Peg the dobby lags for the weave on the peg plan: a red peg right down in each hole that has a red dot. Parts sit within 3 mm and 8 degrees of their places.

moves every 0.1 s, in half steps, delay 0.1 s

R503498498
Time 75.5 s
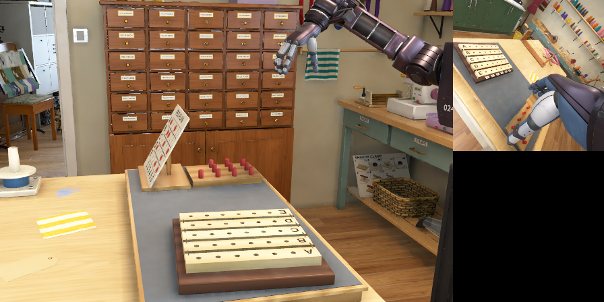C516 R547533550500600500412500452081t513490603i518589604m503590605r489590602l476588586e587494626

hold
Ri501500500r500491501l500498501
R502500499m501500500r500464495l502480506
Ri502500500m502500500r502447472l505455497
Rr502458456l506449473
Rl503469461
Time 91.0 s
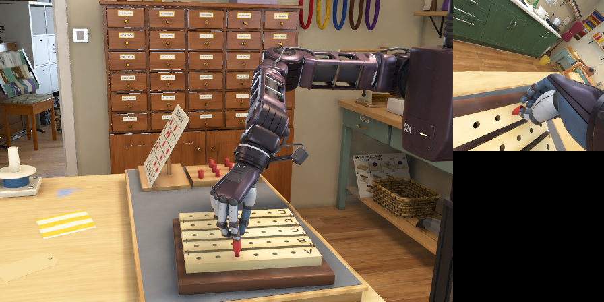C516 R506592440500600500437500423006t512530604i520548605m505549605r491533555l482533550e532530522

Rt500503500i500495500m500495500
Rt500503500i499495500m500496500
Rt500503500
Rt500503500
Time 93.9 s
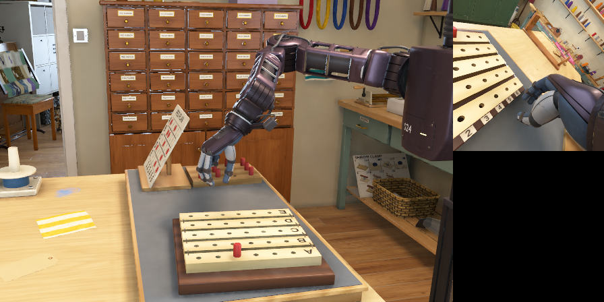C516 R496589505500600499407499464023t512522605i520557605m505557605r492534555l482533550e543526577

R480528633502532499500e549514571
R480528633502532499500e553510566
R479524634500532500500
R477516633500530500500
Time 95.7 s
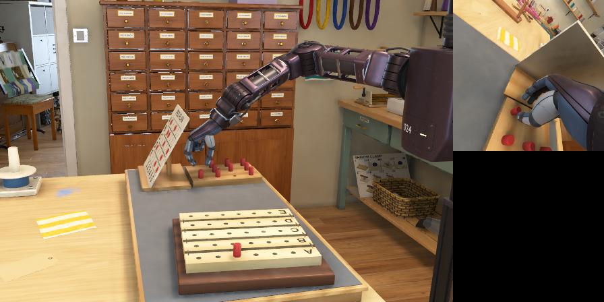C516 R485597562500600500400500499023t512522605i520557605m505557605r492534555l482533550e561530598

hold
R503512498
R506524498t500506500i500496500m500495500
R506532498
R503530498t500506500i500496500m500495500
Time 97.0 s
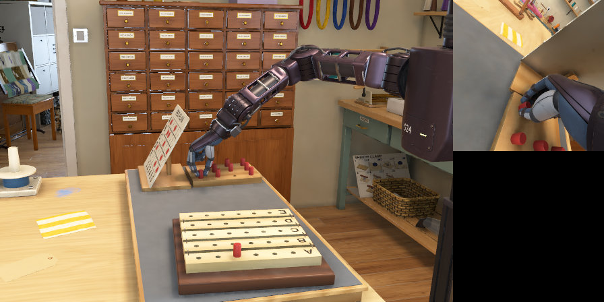C516 R485605562500600501400500499007t513530605i520550606m505550606r492534555l482533549e560533597

R501474497r500500498l501500498
R508450487500496500500i499496499r500500498l501500498
R524430472500486500500r500500498l500500498
R541426442500476500500
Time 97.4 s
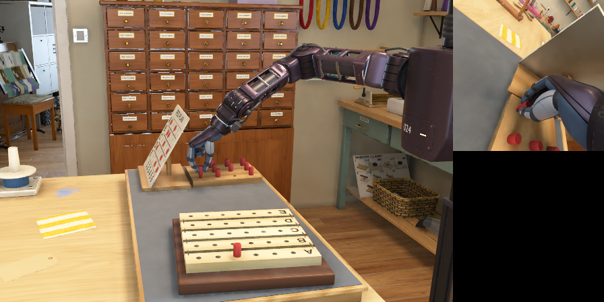C516 R486598561500600500400500497007t513531605i520550605m506550606r492534552l483533547e562530599

R552442413500468500500i499495498r500500498l500500498
R555464387500466500500t501511496m499493497r500500498
R552484376500464500500t501513496i499494498r500500498l500501498e469486475
R549492371499462498500t501513495r500501498e460482464
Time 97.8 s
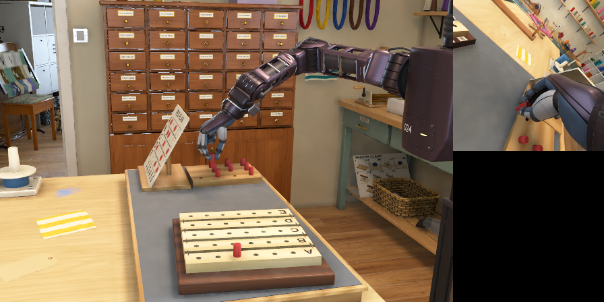C516 R496588543499600501403499476006t513531605i520550605m505550606r492534549l482533545e561527597

R547498373499462498500
R546500371499462498500t500511496i499495498l500501499
R546498371500464500500t500511496r500501499
R546500371500464500500t500512496m500492496
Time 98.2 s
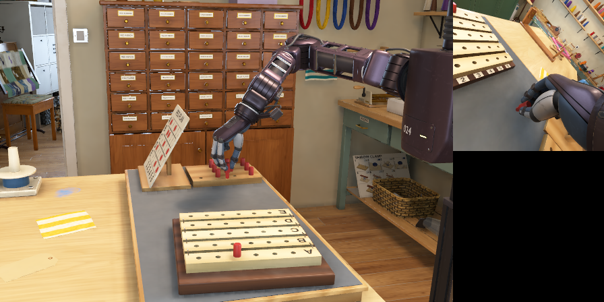C516 R505588518500600500413500451006t513531605i520549605m505550606r492535548l482534543e550524587

R546500374500464500500t500509497i499496499m500494497
R545500372499464498500r499501500e445492414
R545498372497464499500e450492406
R545498372497462499500e456492402
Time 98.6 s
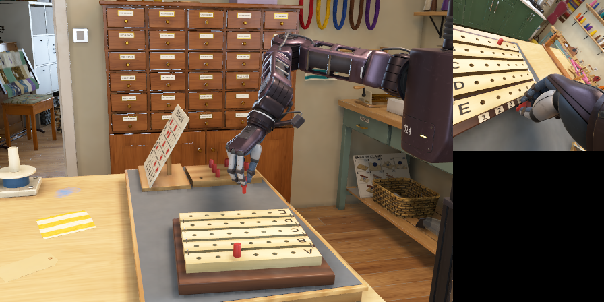C516 R514588492500600501427501431006t513531605i520550605m505550605r492536547l482535543e539523569

R546500374498462501500
R545500372500464500500t499511496
R546502371500464500500t500512496i499495498m500493497
R545506376500470500500i499494498
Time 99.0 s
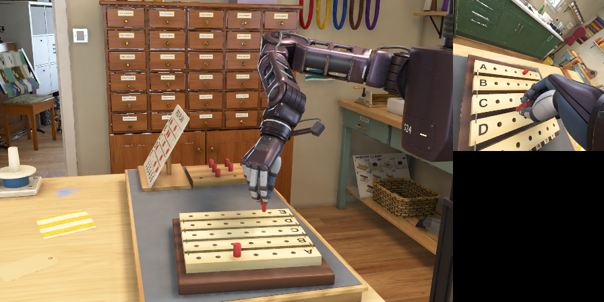C516 R523588467500600501447501415006t512531605i520550605m505550605r491536547l482535543e532523547

R544510385498482501500t500512496
R534516410498492501500
R525522440i499495498m500492497
R513518470
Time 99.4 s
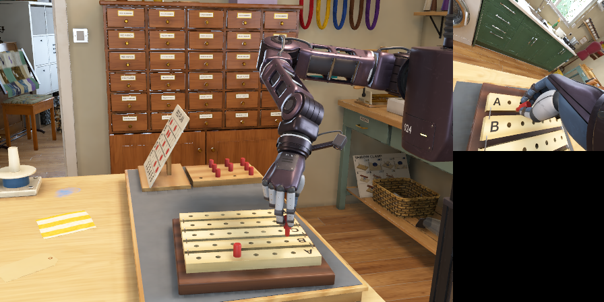C516 R531591446500600501458501409006t512531605i520549605m505550605r491536547l482535543e532526530

R507510488t499509497i499497499m500494497
hold
hold
Rm500494498
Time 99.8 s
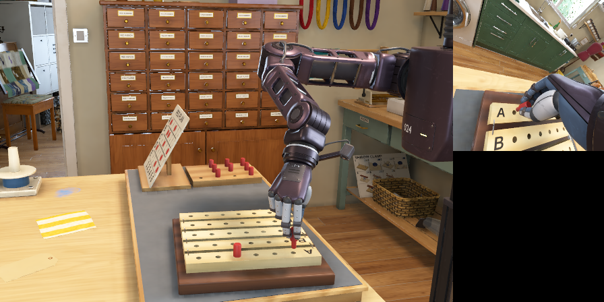C516 R532593443500600500458500409006t512531605i520549605m505550605r491536547l482535543e532528528

hold
hold
R501500502
hold
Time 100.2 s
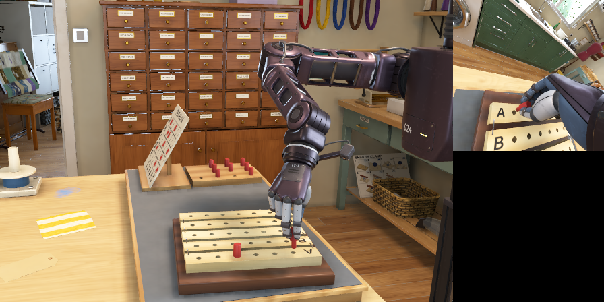C516 R532593443500600500458500409006t512531605i520549605m505550606r491536547l482535543e532528528

hold
hold
R503506501
R504514502
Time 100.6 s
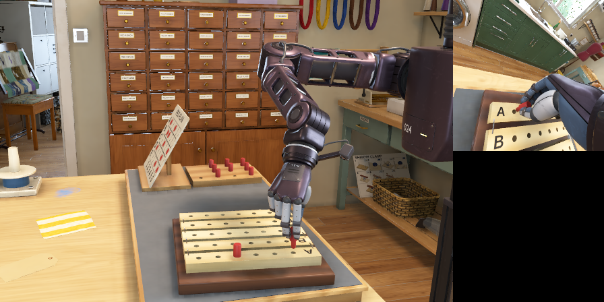C516 R532593444500600500458500409006t512531605i520549605m505550606r491536547l482535543e531528529

R503518501
R503518501
R502516499
R502514499t500508498m500493497
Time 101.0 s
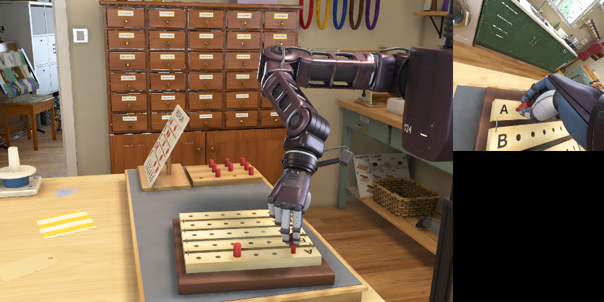C516 R532596444500600500458500409006t512531605i520549605m505550606r491536547l482535543e531530529

R502512499t501509497
Rt501511497i499495499m500492497
Rt501512496i499495498m500492496
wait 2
R503500501t500506498i499498499m500496498
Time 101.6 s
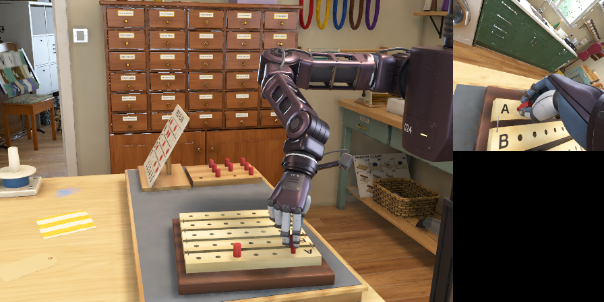C516 R532597444500600500458500409006t512531605i520549605m505549605r491536547l482535543e531531528

R503496501t499500500i500500501m500500501
R502488499t500498500i500502500m500502500e501484494
R503478498t500496500i500504500m500504500
R502472496t500496500
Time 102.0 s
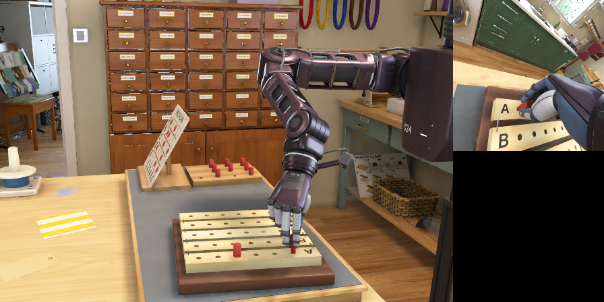C516 R532596444500600500458500409010t512528605i520551605m505552606r491536547l482535543e531529528

R502474496m500503500
R501484494t501498500i500500501m500501500r500499502l500499502
R502492496m500499500r500499503l500499504
hold
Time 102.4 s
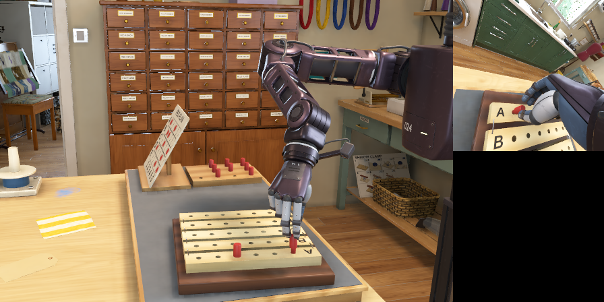C516 R532592443500600500458500409016t512525605i520553606m505554606r491535549l482534545e532526528

Rt500507500i500493500m500494500r500499506l501499505
hold
Rt500507499i500492499m500494499
Rt500507499i500493499m500494499
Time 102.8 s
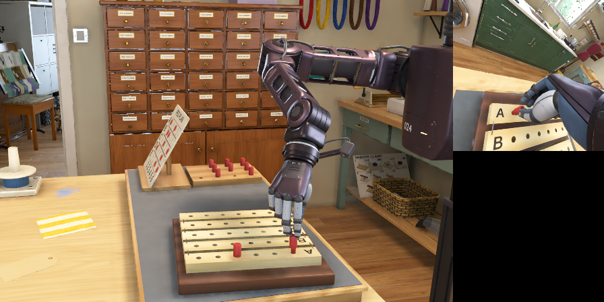C516 R532591443500600500458500409005t512531605i520547606m505549606r491534555l482533550e532526528

R502500499m500495500
R502504499t500504500m500495500
R502508499t501503499i499497499m500499499
R502514499t501508497i498495498m500497498r500500499l500500499
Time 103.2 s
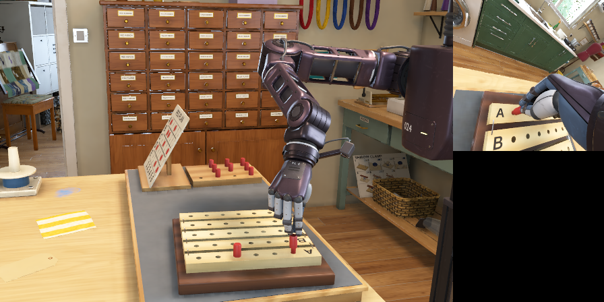C516 R532592443500600500458500409000t512535605i520542605m505543605r491534555l482533550e532527528

R503520498t501505498i499497499m500498499r500500498l500500498
R504526499t501507497i499495498m499497499
R502530499t501507498r500500498l501500498
R502528499r500500498
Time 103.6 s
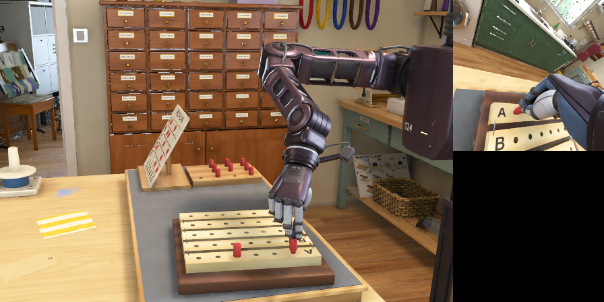C516 R532594443499600500458499409000t512536604i520541605m505542604r491534553l482533548e531529528

R502524499m500498500r500500498l500501498
R502520499i498497499r500501498
hold
hold
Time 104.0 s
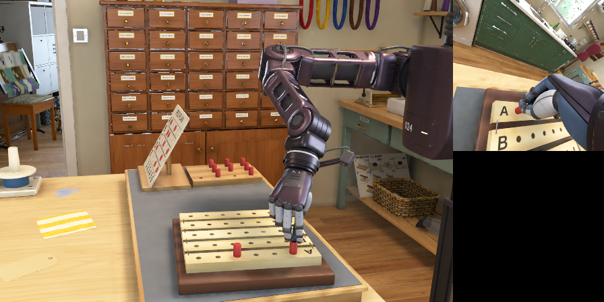C516 R532596443499600499458499409000t512536604i520541605m505542604r491535550l482534546e531530527

R499500498
R497482507502502499500
R488462539500512500500t501502499i500501500m500503500r500500501l501500501
R479454581500522500500t501492500i501511501m501509500r500500502l500500501
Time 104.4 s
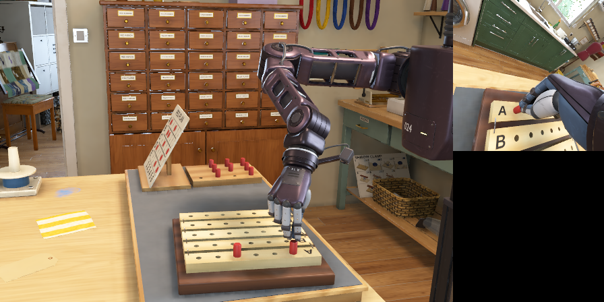C516 R531592446500600500455500411000t512536604i520541605m505543605r492535551l482534546e531527531

R472464617500532500500t501486500i501514500m501513500r500501503l500500501
R466482633499536498500t501486501i500514500m500511501r500500503l500500501
R464494637500538500500i499508500l500500501
R462500638502540499500l500500501e532494620
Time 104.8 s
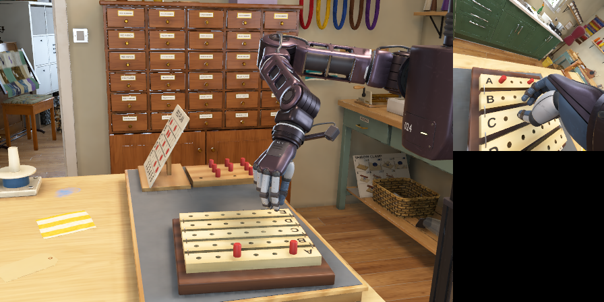C516 R523587475500600499433499426022t513522605i520557606m505556605r492535554l482534548e533524554

R462500638502540499500m500501500r500499501l500500501
R462500638502540499500l500500501
R464500637503540501500
R464500637503540501500r500500501l501500501
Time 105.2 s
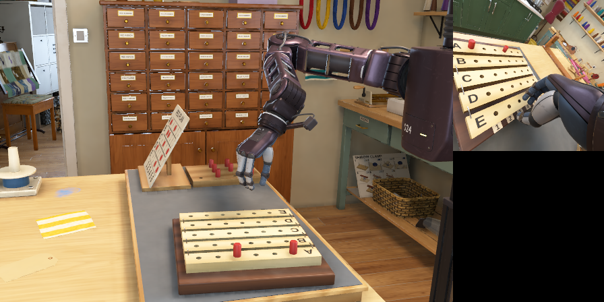C516 R516588499500600500417500444023t513521605i519557606m505557605r492534555l481534549e543524577

R462500635500538500500e569504589
R462500638500538500500
R462500638502540499500l500499501
R464500634503540501500
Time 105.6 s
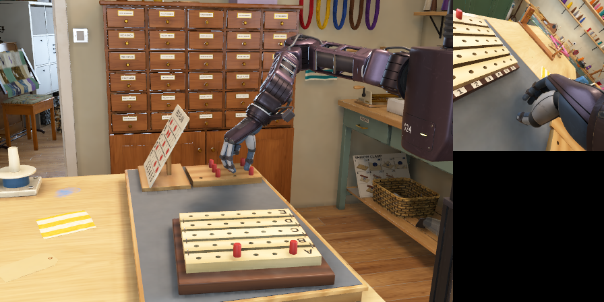C516 R508588527500600499405500468023t513521605i519557606m505557605r492534556l482533550e557526594

R462504635503540501500
R463510632501536502500
R465524624500528500500
R470534611502518499500e535512520
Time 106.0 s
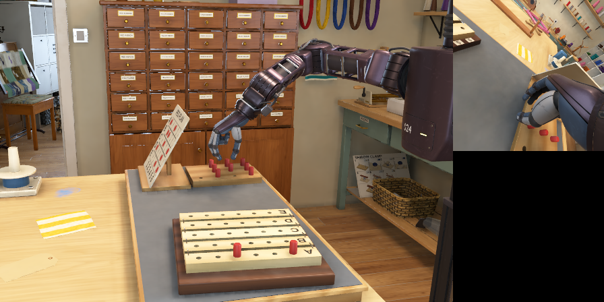C516 R500590554500600499400500493023t513521605i519557606m505557605r492534556l482533550e569530604

R480542575
R488538539501502502500
R496526512
hold
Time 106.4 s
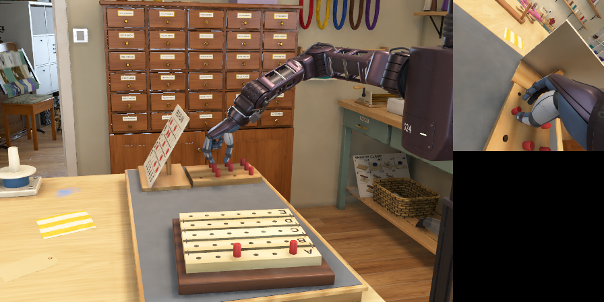C516 R497597565500600500400500496023t513521605i519557606m505557605r492534556l482533550e572532605

hold
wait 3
R499500496
hold
hold
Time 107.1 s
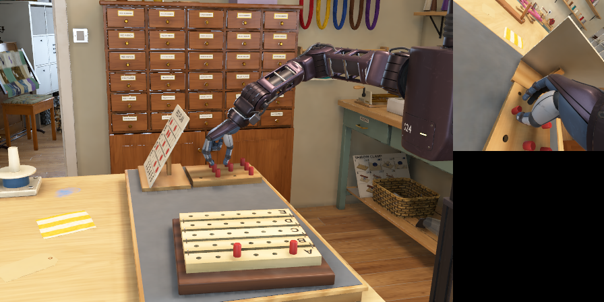C516 R497598565500600500400500496023t513521605i519557606m505557605r492534556l482533550e571532605

hold
R503510498
R503522498t500506500i500494500m500495500
R502530499
